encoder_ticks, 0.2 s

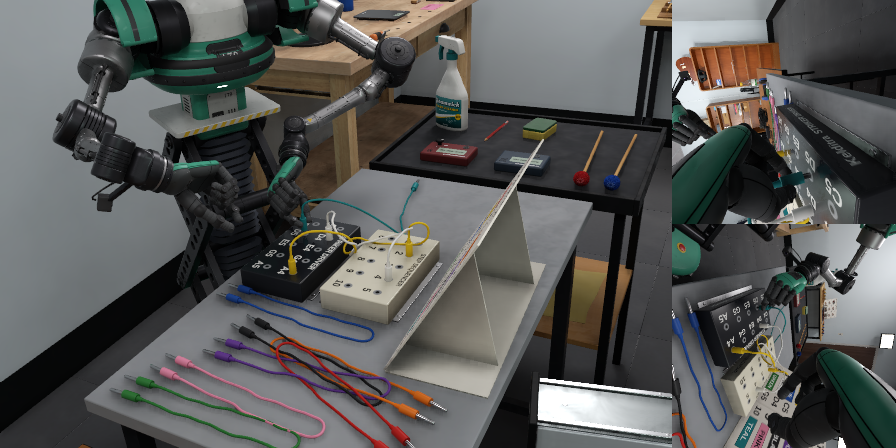R joints 58 36 -25 55 98 -95 -137, 600 -259 1017, 56 43 -71, -61 79 0, 8, tips 15 30 124, 16 63 125, 6 44 74, -10 40 66, -21 39 60. L joints 61 36 -100 116 -10 -49 17, 438 -35 877, 80 8 -60, -11 99 -1, 0, tips 13 -36 123, 16 -58 126, 6 -44 64, -10 -41 57, -22 -41 52. Torso joints 312. Base. Camera 1606 -675 1550, -76 47 -46, 55 83 -7
2709,2456,1764,2674,3162,962,488,8,15,30,124,16,63,125,6,44,74,-10,40,66,-21,39,60,2746,2456,910,3368,1931,1494,2238,0,13,-36,123,16,-58,126,6,-44,64,-10,-41,57,-22,-41,52,312,0,0,2048

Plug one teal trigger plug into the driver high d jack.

2713,2453,1762,2668,3161,961,486,8,15,31,124,16,63,125,5,44,74,-10,40,66,-21,39,60,2732,2452,906,3349,1917,1505,2244,0,20,-72,104,24,-21,103,6,-44,63,-10,-42,57,-21,-41,52,312,0,0,2048
